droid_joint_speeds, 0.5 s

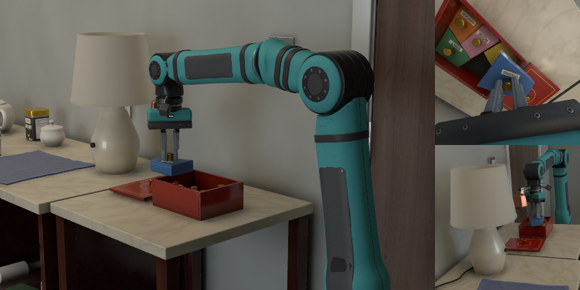R joints -12 3 93 0 83 31, 679 137 127, 0 0 -100, 31 95 0, 17. Camera -1001 884 540, 87 -46 -21, -47 -88 0

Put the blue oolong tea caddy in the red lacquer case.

[0.16, -0.11, 0.13, 0.01, -0.02, 0.46, 1.00]
